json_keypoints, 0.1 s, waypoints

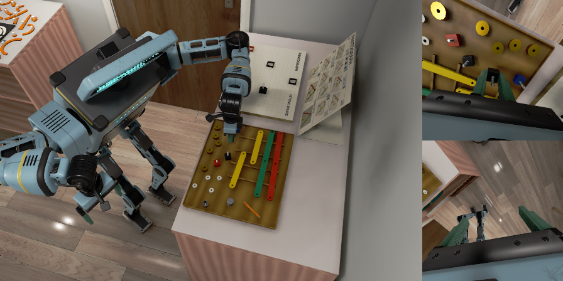R 394 -338 236, 0 0 -100, 0 -100 0, 110. L 475 219 68, -1 0 -100, -52 86 0, 24. Base. Camera 994 -493 1239, -39 45 -80, 78 62 -4
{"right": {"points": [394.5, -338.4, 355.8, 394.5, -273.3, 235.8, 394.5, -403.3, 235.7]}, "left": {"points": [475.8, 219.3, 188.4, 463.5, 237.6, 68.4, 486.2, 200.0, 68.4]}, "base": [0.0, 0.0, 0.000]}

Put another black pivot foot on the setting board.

{"right": {"points": [394.2, -338.0, 355.8, 394.2, -273.0, 235.8, 394.2, -403.0, 235.8]}, "left": {"points": [463.2, 278.1, 230.9, 449.9, 291.4, 110.9, 475.4, 263.3, 111.0]}, "base": [0.2, -0.3, -0.001]}
